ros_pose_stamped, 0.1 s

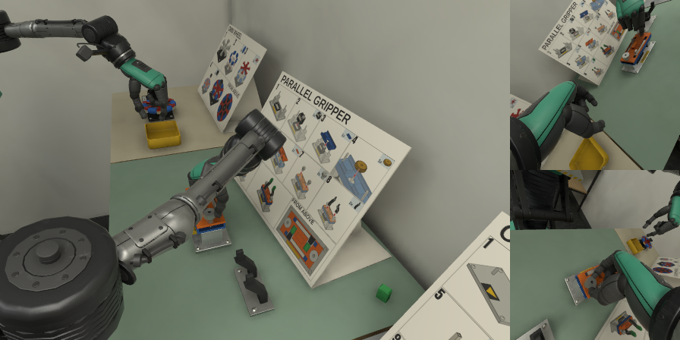R 490 -60 908, 0 2 -100, -60 80 1, 8, tips 10 31 124, 16 62 125, 7 45 62, -10 43 56, -22 42 51. L 416 263 982, 1 0 -100, -87 49 -1, 20, tips 15 -22 124, 15 -71 125, 6 -43 74, -9 -40 66, -21 -39 59. Base. Camera 405 -578 1342, 27 79 -55, 95 -32 2
right_pose: {position: {x: 0.4904, y: -0.0599, z: 0.9077}, orientation: {x: -0.314, y: 0.949, z: 0.008, w: 0.003}}
right_gripper: {position: 0.0076}
right_thumb: {thumb_x: 0.0101, thumb_y: 0.0309, thumb_z: 0.1238}
right_index: {index_x: 0.0162, index_y: 0.0619, index_z: 0.1252}
right_middle: {middle_x: 0.0069, middle_y: 0.0452, middle_z: 0.0624}
right_ring: {ring_x: -0.0104, ring_y: 0.0431, ring_z: 0.0556}
right_little: {little_x: -0.0219, little_y: 0.0418, little_z: 0.0508}
left_pose: {position: {x: 0.4161, y: 0.2631, z: 0.9817}, orientation: {x: -0.504, y: 0.864, z: -0.002, w: 0.002}}
left_gripper: {position: 0.0197}
left_thumb: {thumb_x: 0.0146, thumb_y: -0.0224, thumb_z: 0.1243}
left_index: {index_x: 0.0153, index_y: -0.0709, index_z: 0.1254}
left_middle: {middle_x: 0.0064, middle_y: -0.0432, middle_z: 0.0743}
left_ring: {ring_x: -0.0095, ring_y: -0.0401, ring_z: 0.0659}
left_little: {little_x: -0.0214, little_y: -0.0390, little_z: 0.0594}
base: {forward: 0.0000, left: 0.0000, turn_left: 0.000}

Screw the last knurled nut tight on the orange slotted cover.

right_pose: {position: {x: 0.4890, y: -0.0613, z: 0.9073}, orientation: {x: -0.255, y: 0.967, z: 0.008, w: 0.004}}
right_gripper: {position: 0.0000}
right_thumb: {thumb_x: 0.0279, thumb_y: 0.0649, thumb_z: 0.1077}
right_index: {index_x: 0.0212, index_y: 0.0318, index_z: 0.1112}
right_ring: {ring_x: -0.0106, ring_y: 0.0435, ring_z: 0.0553}
right_little: {little_x: -0.0215, little_y: 0.0417, little_z: 0.0508}
left_pose: {position: {x: 0.4156, y: 0.2627, z: 0.9821}, orientation: {x: -0.504, y: 0.864, z: -0.002, w: 0.003}}
left_gripper: {position: 0.0194}
left_thumb: {thumb_x: 0.0147, thumb_y: -0.0223, thumb_z: 0.1242}
left_index: {index_x: 0.0152, index_y: -0.0710, index_z: 0.1254}
left_middle: {middle_x: 0.0064, middle_y: -0.0432, middle_z: 0.0737}
left_ring: {ring_x: -0.0094, ring_y: -0.0401, ring_z: 0.0651}
left_little: {little_x: -0.0213, little_y: -0.0390, little_z: 0.0595}
base: {forward: -0.0001, left: 0.0000, turn_left: 0.000}
